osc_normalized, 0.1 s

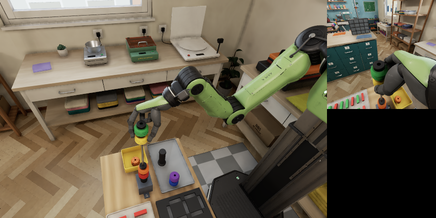R 681 -169 360, 38 42 -82, 75 -66 1, 35, tips 14 21 124, 24 71 125, 6 72 125, -10 43 55. Base. Camera 772 172 815, -31 -65 -69, -92 38 5

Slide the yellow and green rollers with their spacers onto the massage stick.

[0.000, 0.005, -0.059, 0.000, 0.000, 0.000, 0.58, 0.000, 0.000, 0.000, 0.000, 0.000, 0.000, 0.000, 0.000, 0.000, 0.000, 0.000, 0.000, 0.000, 0.000, 0.000]
